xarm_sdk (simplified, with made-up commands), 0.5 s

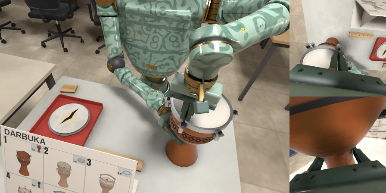R 486 222 129, 63 77 -10, 77 -63 0, 82. L 567 170 344, -1 0 -100, -15 -99 0, 4. Base. Camera 895 110 732, -68 -12 -72, -23 97 5
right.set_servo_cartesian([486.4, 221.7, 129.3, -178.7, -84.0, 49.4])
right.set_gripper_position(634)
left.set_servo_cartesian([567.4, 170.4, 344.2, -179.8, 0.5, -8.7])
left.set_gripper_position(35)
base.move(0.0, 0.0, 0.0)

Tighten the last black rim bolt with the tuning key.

right.set_servo_cartesian([486.1, 221.8, 129.6, -178.4, -84.0, 49.2])
right.set_gripper_position(553)
left.set_servo_cartesian([567.1, 169.1, 339.6, -179.9, 0.4, 0.0])
left.set_gripper_position(11)
base.move(0.1, 0.1, 0.0)
